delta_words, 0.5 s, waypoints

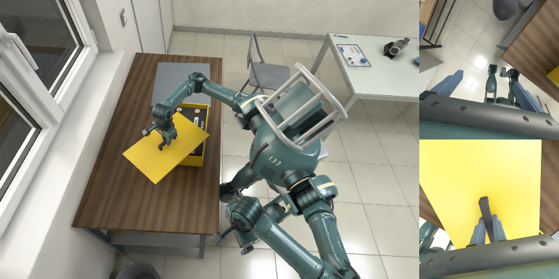R -164 926 634, -1 100 1, -76 -1 65, 16. L 117 784 188, 0 100 0, -36 0 93, 110. Base. Camera 1107, 3 82 57, 100 -4 0

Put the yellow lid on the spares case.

R right 61 down 7 away 130 ccw 31 close 16 L right 0 tipaway 0 B500500500
